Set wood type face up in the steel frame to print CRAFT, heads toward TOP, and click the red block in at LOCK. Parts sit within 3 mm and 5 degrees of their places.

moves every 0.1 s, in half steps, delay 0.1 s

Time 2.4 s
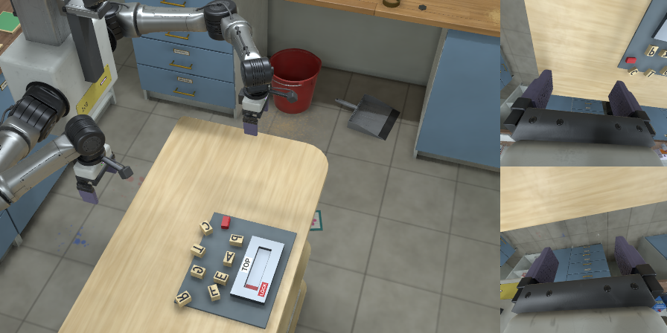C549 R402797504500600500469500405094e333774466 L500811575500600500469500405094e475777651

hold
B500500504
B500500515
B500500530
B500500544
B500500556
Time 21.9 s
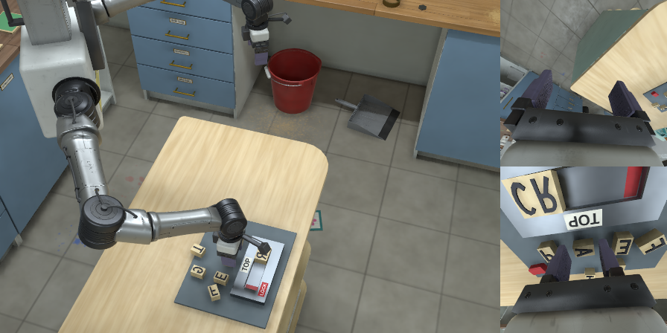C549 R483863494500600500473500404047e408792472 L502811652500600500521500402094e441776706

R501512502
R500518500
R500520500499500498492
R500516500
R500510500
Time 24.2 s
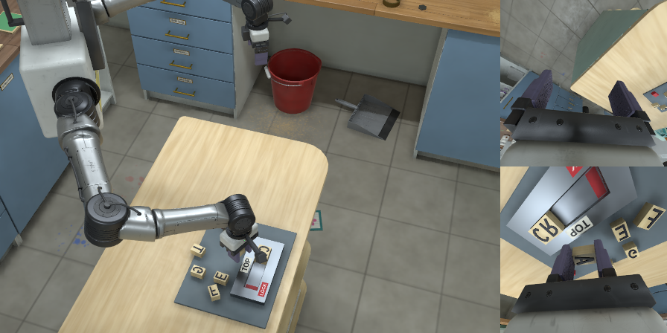C549 R489856491500600500424499435034e412791473 L502811652500600500521500402094e441776706

R536500482500592500500
R534500483499590498500e530492513 Le500502500
R530500483499580498500
R526500485499566498500
R516514491500544500500
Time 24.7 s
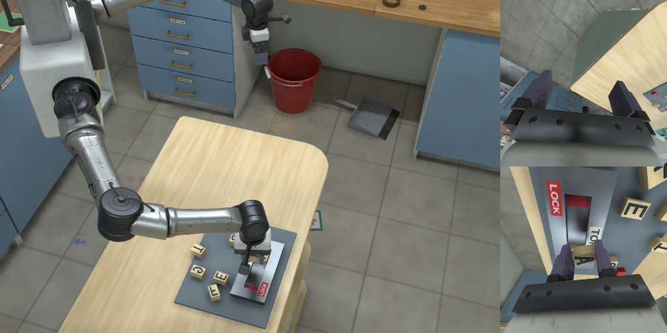C549 R498856486500600500401500510034e419790476 L502811652500600500521500402094e441776706

R507526497500522500500
R502528499
R500524500
R500514500
hold
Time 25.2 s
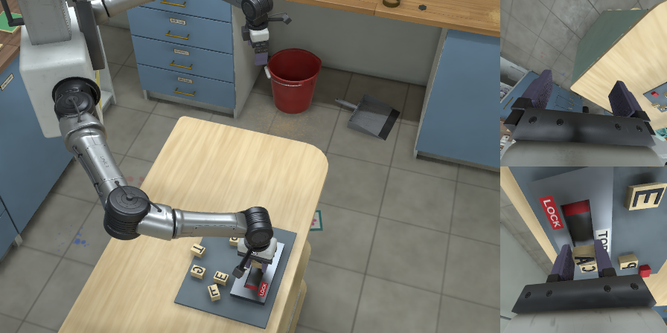C549 R500862485500600500405500531034e422791478 L502811652500600500521500402094e441776706

hold
hold
R500502500
R501506502
R501508502
R501510502
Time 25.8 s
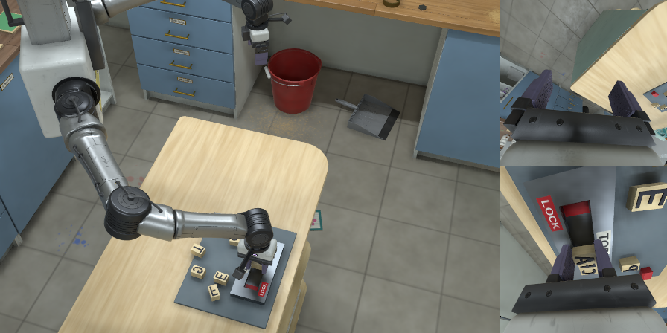C549 R500863485500600500405500531034e423791478 L502811652500600500521500402094e441776706

R501512502
R501512502
R502508504
R502506504
R502504504
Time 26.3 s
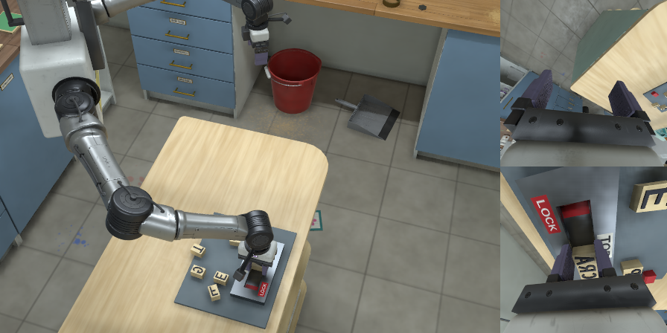C549 R501866486500600500405500531034e423792479 L502811652500600500521500402094e441776706

hold
hold
R501500502500500500513
hold
hold
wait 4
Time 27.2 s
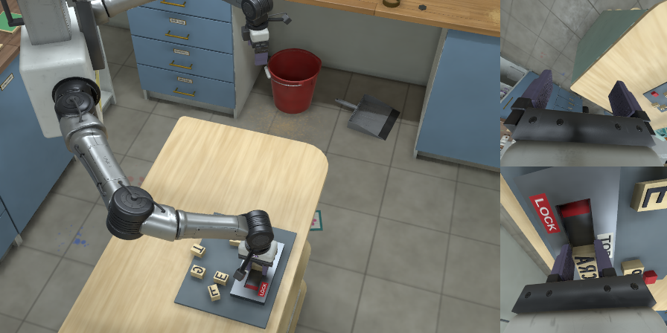C549 R501866486500600500405500531037e424792479 L502811652500600500521500402094e441776706

hold
R499498498
R499490498
R500480500
R498472501
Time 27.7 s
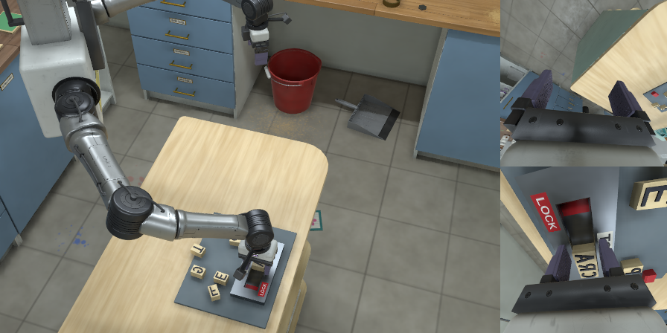C549 R501865486500600500405500531047e424792479 L502811652500600500521500402094e441776706

R494470496500506500495
R473480483501524502500
R447494468501544502500
R422502455500564500500
R409502445500578500500
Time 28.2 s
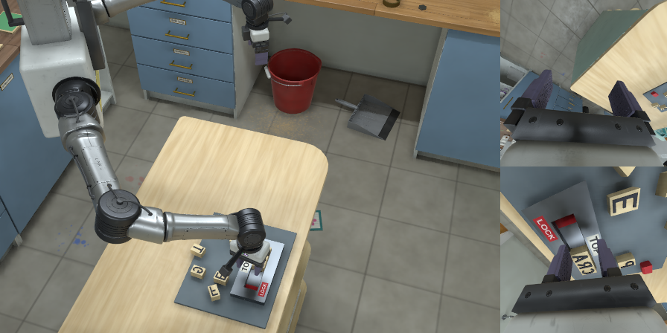C549 R493860482500600500414500551042e417791475 L502811652500600500521500402094e441776706

R403500441500584500500
R407502444500580500500
R427508457500562500500e426506486
R453514472500540500500e454508494
R479514487500520500500e480508498
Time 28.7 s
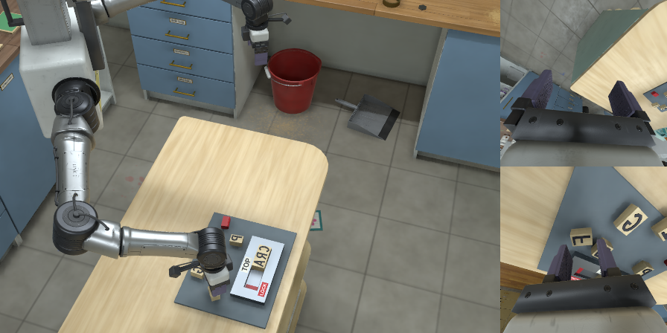C549 R471861469500600500463500593042e393792468 L502811652500600500521500402094e441776706

R494512496
R500508500
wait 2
R500500500
R500502500
R500506500
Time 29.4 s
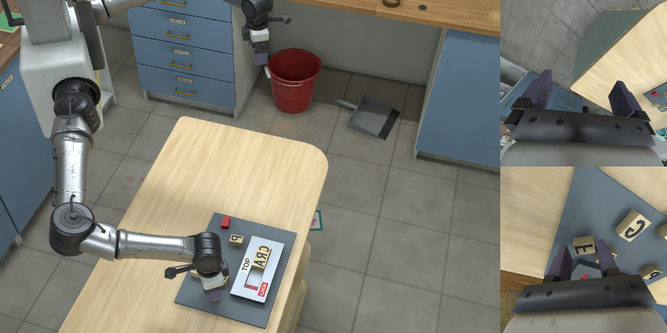C549 R469863468500600500468500595042e391793468 L502811652500600500521500402094e441776706

R500512500
R500516500
R500518500500500500497
R500516500
R500512500
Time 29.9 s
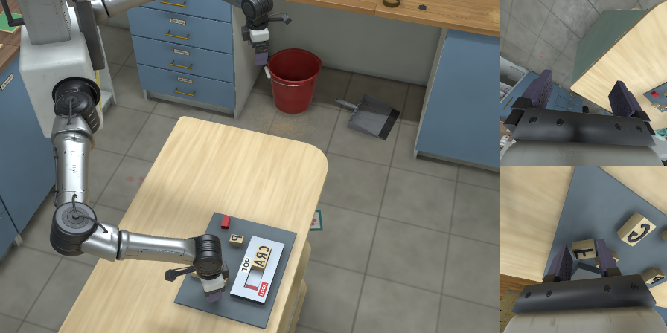C549 R469866468500600500468500595042e392793468 L502811652500600500521500402094e441776706

hold
hold
R500500500500500500460
hold
hold
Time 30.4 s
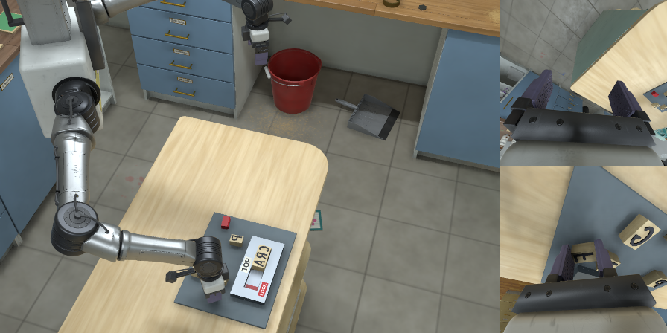C549 R469868468500600500468500595035e392793468 L502811652500600500521500402094e441776706

hold
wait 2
R503488501500504500500
R505476502500512500500
R513464505500528500500
R524460509500548500500
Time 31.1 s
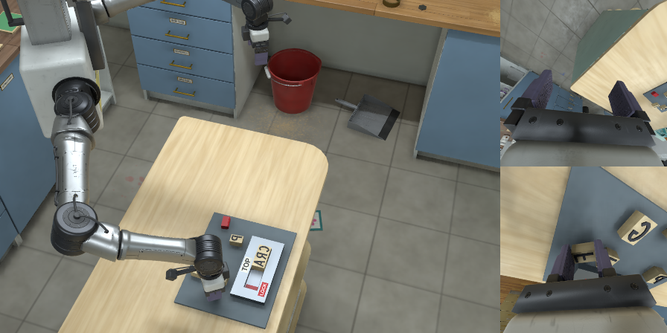C549 R470866468500600500472500596034e392793468 L502811652500600500521500402094e441776706

R532472514501568502500
R539490516501584502500
R543500519500592500500
R543500519499594498500
R545500518499594498500
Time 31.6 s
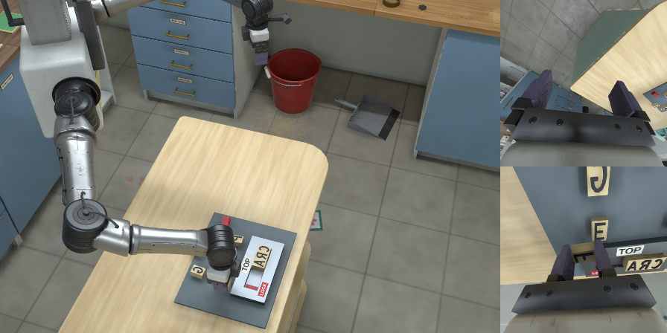C549 R478860471500600500535500594034e400792469 L502811652500600500521500402094e441776706

R545500518500594500500
R545500520500596500500
R543500519500596500500
R543500519500594500500e544496516
R542500517500590500500e544494516
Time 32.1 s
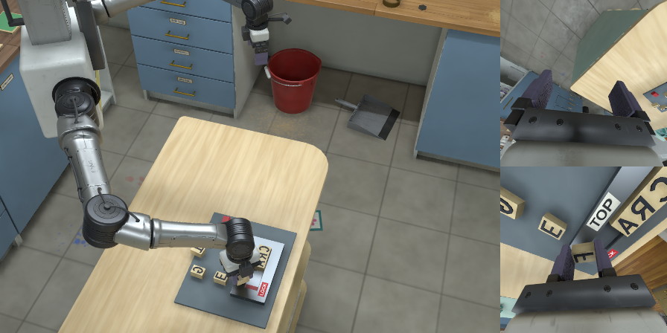C549 R490860476500600500594500534034e411792473 L502811652500600500521500402094e441776706

R537502515500576500500e537496515
R527508512500560500500e529498512
R516510506500538500500
R508508503500520500500
R503504501500508500500
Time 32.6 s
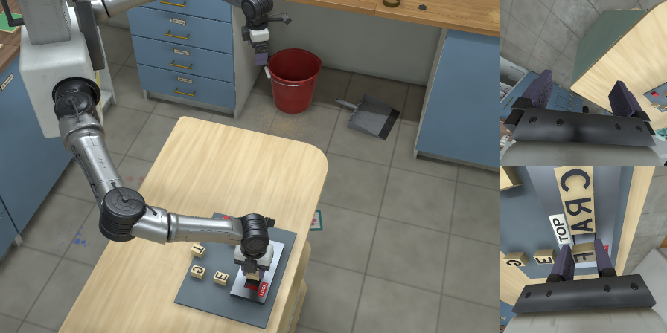C549 R498861480500600500596500473034e420791477 L502811652500600500521500402094e441776706

hold
R500500500
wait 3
R500502500
R501506502500502500500
R502510504
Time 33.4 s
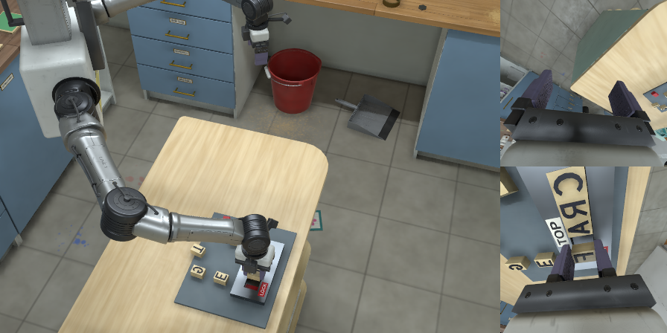C549 R499862480500600500595500470034e421791477 L502811652500600500521500402094e441776706

R501512502
R501512502
R501510502
R502510504
R501508502
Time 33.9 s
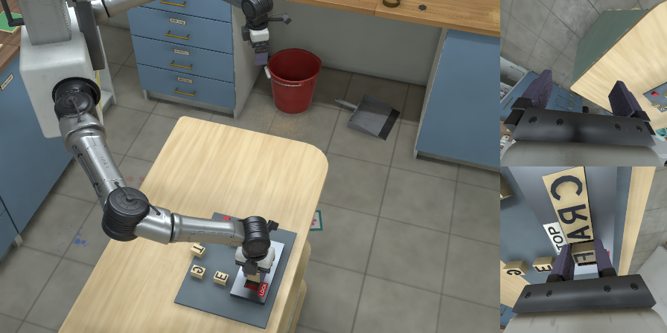C549 R499865481500600500595500469034e421792478 L502811652500600500521500402094e441776706

R501504502
hold
hold
R500500500500500500513
hold
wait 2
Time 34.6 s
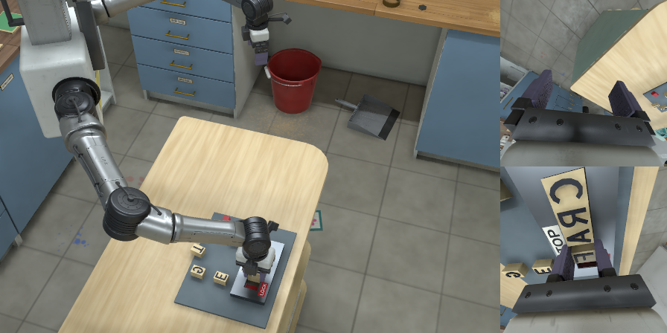C549 R499866481500600500595500469038e422792478 L502811652500600500521500402094e441776706

hold
hold
R500496500
R500488500
R498480501
R496476502
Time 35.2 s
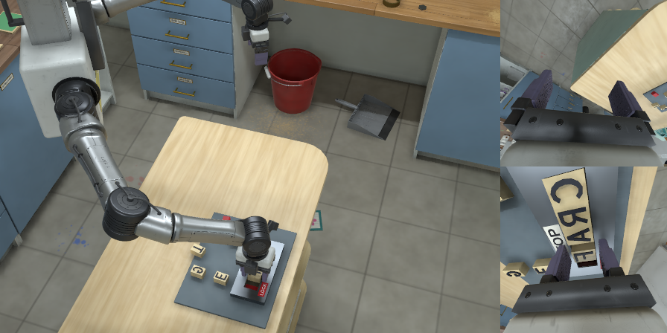C549 R499865481500600500595500469047e422792478 L502811652500600500521500402094e441776706

R482482510500502500500
R458490524500504500500
R430498541500508500500
R409502552500512500500
R401502558501514502500
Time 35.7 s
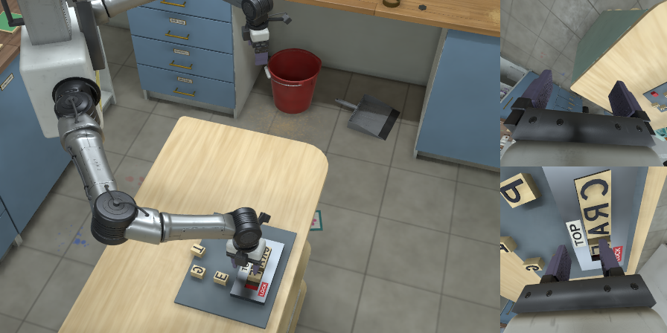C549 R491861486500600499594500466047e413791474 L502811652500600500521500402094e441776706

R397500559503514501500
R401502558503512501500
R405508553501510502500
R427510542500508500500
R458510524500506500500
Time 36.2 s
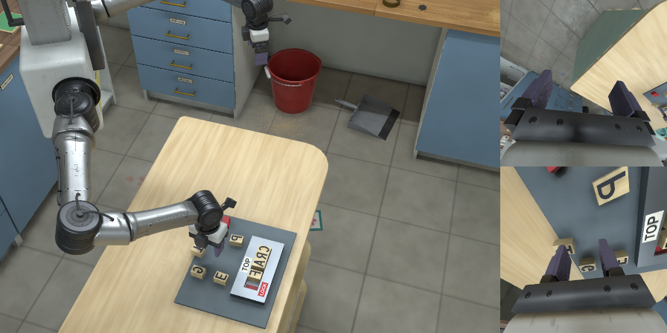C549 R465862501500600500589500455047e393792468 L502811652500600500521500402094e441776706

R482508510
hold
hold
hold
R500506500
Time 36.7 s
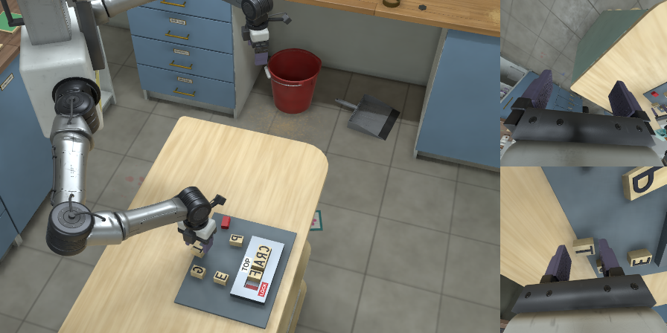C549 R459863504500600500588499453047e390792468 L502811652500600500521500402094e441776706

R501512502
R501518502
R501520502500500500492
R500516500
R500510500
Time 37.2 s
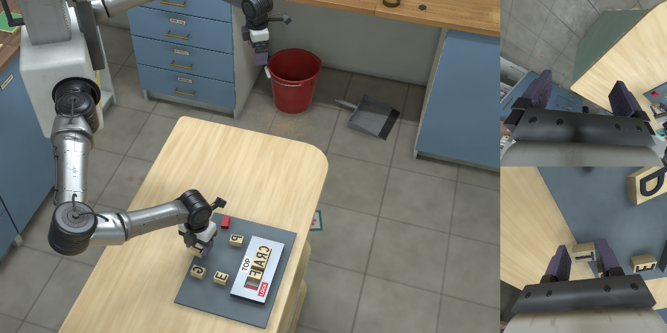C549 R459867504500600500588500453047e391792468 L502811652500600500521500402094e441776706

hold
hold
R500500500500502500460
hold
hold
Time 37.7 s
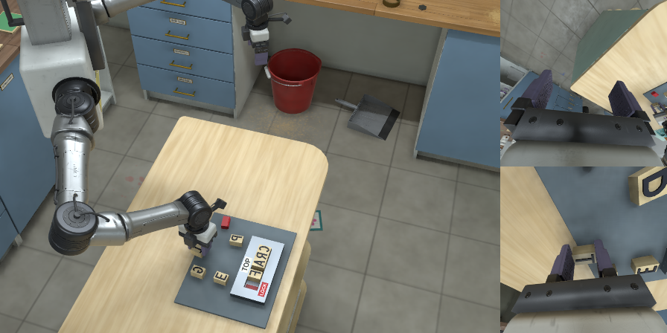C549 R459868504500600500588500452035e392792468 L502811652500600500521500402094e441776706

hold
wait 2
R500494500500498500500e496506502
R499482498e491506499
R503454497500492500500e484504498
R507430495500484500500
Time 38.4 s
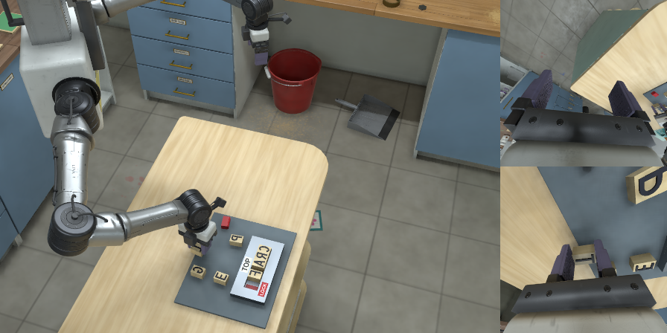C549 R459865504500600500588500453034e391793468 L502811652500600500521500402094e441776706

R513416490500470500500
R517418484500456500500
R523438477500438500500
R530462474500424500500
R535484470500414500500
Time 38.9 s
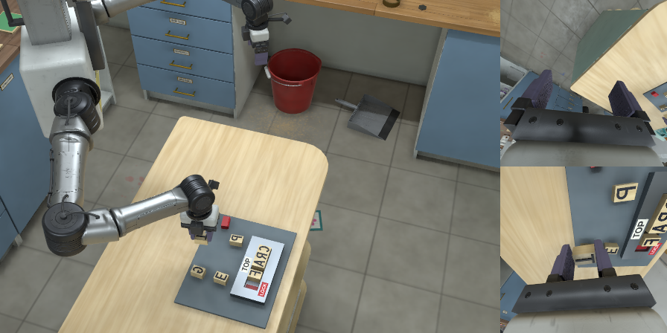C549 R463846500501600500600499492034e388792467 L502811652500600500521500402094e441776706

R536496467500410500500
R536500467500406500500
R536500467499404498500
R536500467499404498500
R536500467499406498500
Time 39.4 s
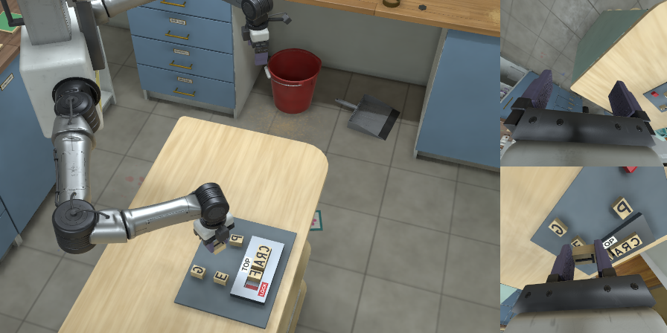C549 R473845491500600501573500569034e394791468 L502811652500600500521500402094e441776706

R536498467499406498500
R535500465499404498500
R535500465500404500500
R536500467500404500500
R536500467499406498500
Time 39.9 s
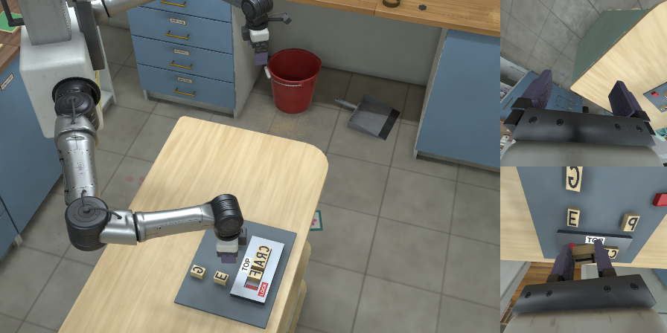C549 R483845483500600501494499600034e401790470 L502811652500600500521500402094e441776706

R536500467499406498500
R534500468499406498500
R535504470499410498500
R529522472497422499500e531494513 Le499500498
R525544476497434499500
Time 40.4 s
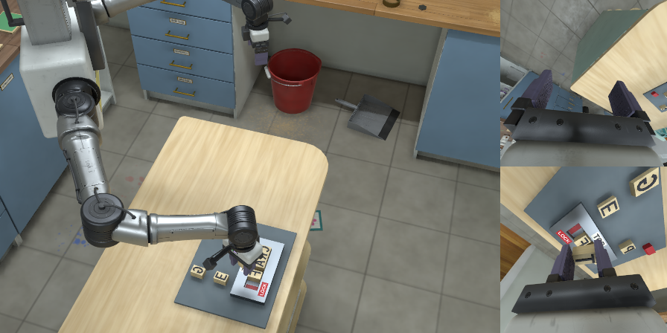C549 R492846474500600501422499563034e409791472 L502811652500600500521500402094e441776706

R519562483499448498500
R510576487500464500500
R506558493500480500500
R503534497500492500500
R502512499500498500500
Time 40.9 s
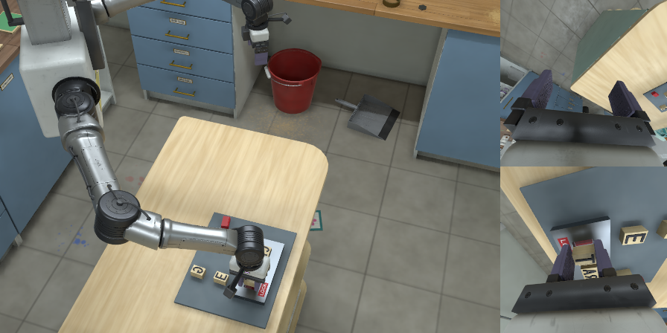C549 R495861471500600500405500532034e417792475 L502811652500600500521500402094e441776706

hold
R500500500
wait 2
R501504502
R501508502
R502510504
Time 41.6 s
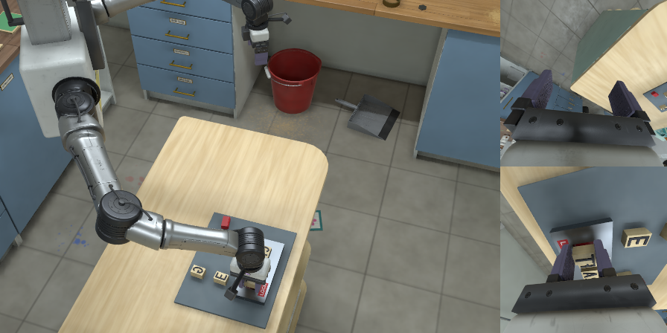C549 R496863471500600500405500531034e418792476 L502811652500600500521500402094e441776706

R502510504
R501508506
R501506508
R504506509
R505506511
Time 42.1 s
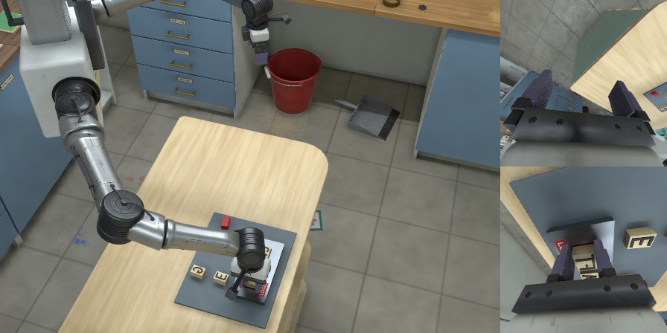C549 R496865472500600500405500531034e418793476 L502811652500600500521500402094e441776706

R503506512
R502504510
R504502509
hold
hold
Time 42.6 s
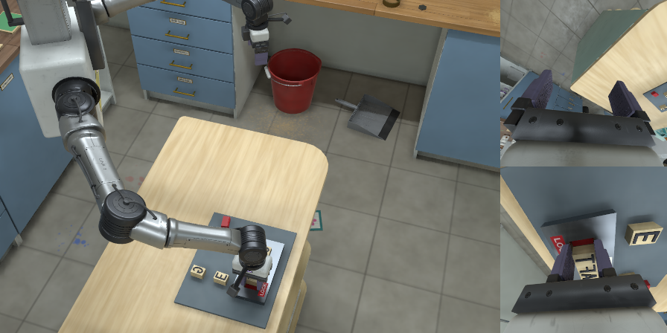C549 R497866475500600500405500531034e420793477 L502811652500600500521500402094e441776706

R498502501499500498513
hold
hold
hold
hold
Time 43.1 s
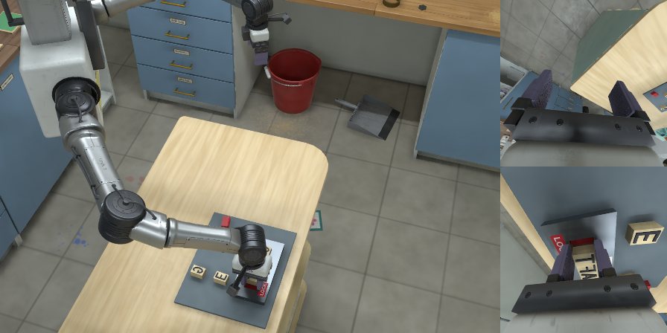C549 R497866475500600499405501531037e419793476 L502811652500600500521500402094e441776706

R500500500
hold
R502490499
R501478502
R499466503500496500500
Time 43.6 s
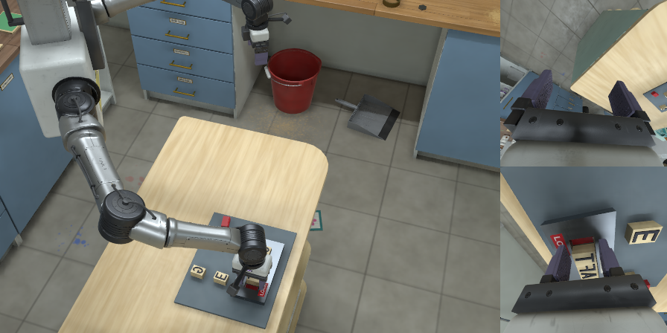C549 R497865475500600500405500531047e419793476 L502811652500600500521500402094e441776706

R495458509498490501500
R488466527492472501500
R475484554484448503500
R465498576477428503500
R460500589473414498500
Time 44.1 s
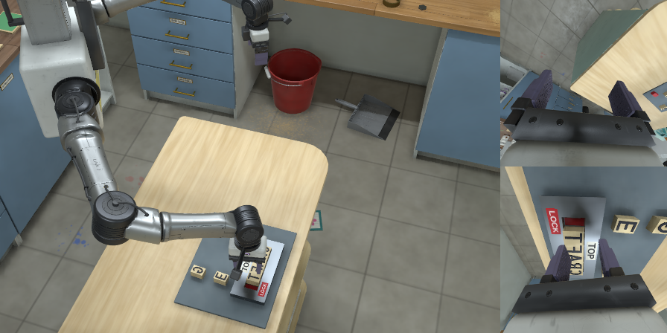C549 R493858483500600491400501504047e415791475 L502811652500600500521500402094e441776706

R460500595473406494500
R460500600474404489500
R461500602476404484500
R463500603481404480500
R466506599484410478500
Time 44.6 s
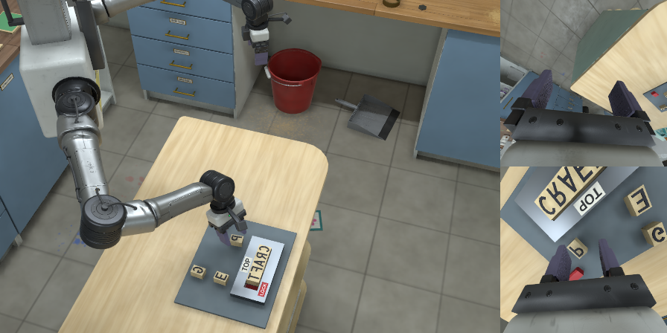C549 R483857509526594477432500426047e409792472 L502811652500600500521500402094e441776706

R468518592489418479500
R474528572493438483500
R485530541498464490500
R494522518500484496500
R498510505
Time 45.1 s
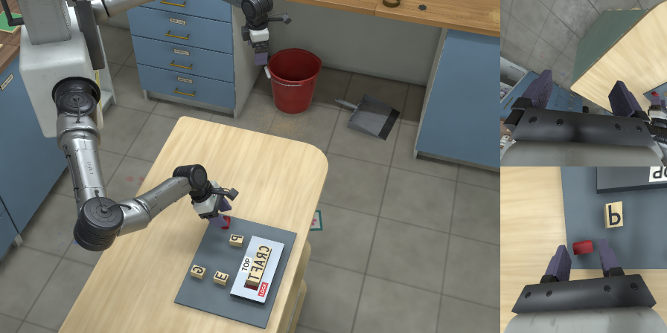C549 R476863527549587491482500402047e406793471 L502811652500600500521500402094e441776706

hold
hold
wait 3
R501500497
hold
hold
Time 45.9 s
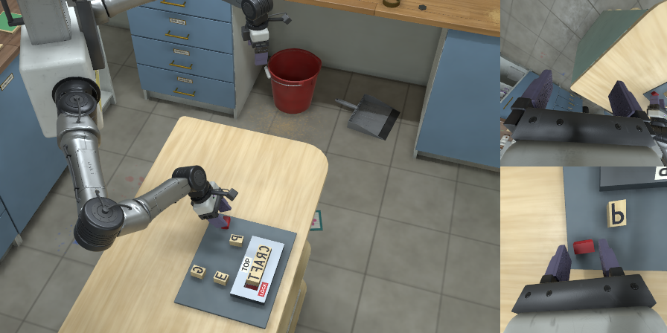C549 R476863527549587491483500402047e406793471 L502811652500600500521500402094e441776706

hold
R500506500
R500510500
R501514502
R499518503
R499518503
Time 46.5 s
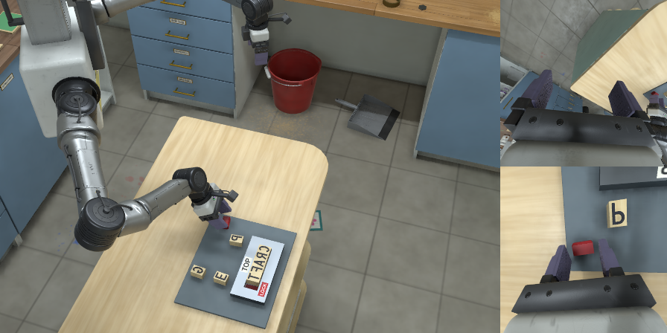C549 R476865527549587491483500402047e407793472 L502811652500600500521500402094e441776706

R500514500500498500492
R500508500
R500504500
R500502500
hold
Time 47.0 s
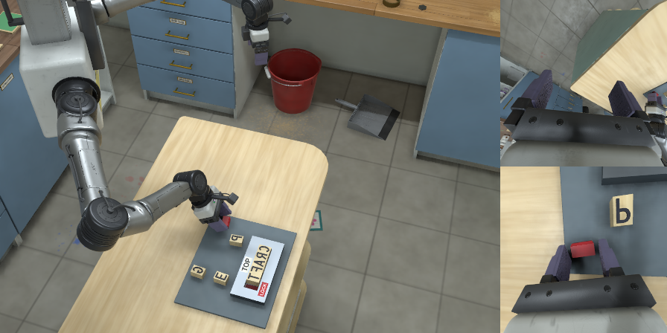C549 R476868527549587492484500401047e408794472 L502811652500600500521500402094e441776706

R500500500500500500460
hold
hold
hold
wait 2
R498492494501504506500
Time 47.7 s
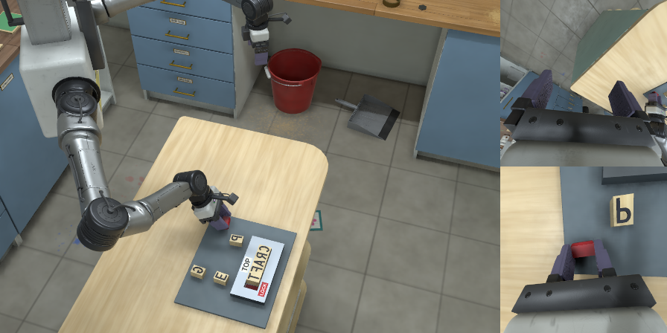C549 R476868527549587492484500401034e408794472 L502811652500600500521500402094e441776706

R494486485503508518500
R489486470510516539500
R482486458514524559500
R475490452522530573500
R472494449531532583500
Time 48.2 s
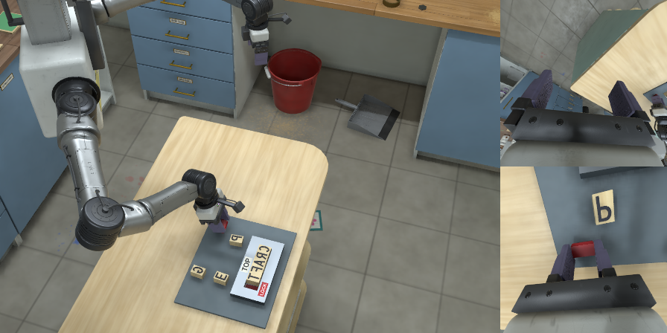C549 R474866521524597493472500404034e407793472 L502811652500600500521500402094e441776706

R472496449538534584500
R474494450542534582500
R477498451546532576500
R481502456546530567500
R487506469536522548500
